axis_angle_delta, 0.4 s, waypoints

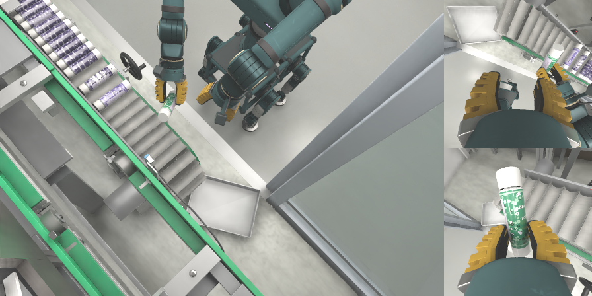R 659 101 407, 48 48 -73, 60 -79 -13, 31. L 622 240 524, 18 -19 -96, 30 -92 24, 54. Camera 949 476 1359, -29 -16 -94, -71 69 10

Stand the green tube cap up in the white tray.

right position: -2.8 3.0 0.6; rotation: 0.36 -0.59 0.72 17.2; gripper: 2.6
left position: 1.5 -0.9 -1.2; rotation: -0.54 -0.36 0.76 10.5; gripper: 5.3
